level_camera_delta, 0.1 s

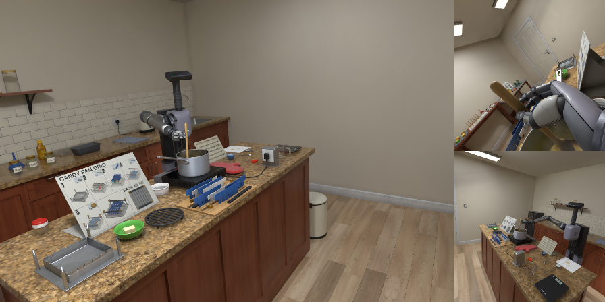R -272 360 1787, 91 5 -41, -42 4 -91, 10, tips 13 24 105, 24 45 105, 6 47 105, -9 37 46. Base. Camera 657, -2 26 97, 100 8 0

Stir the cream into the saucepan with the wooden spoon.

R526501547500500500490t505528488i493488494m499488493r500500500 B500500500
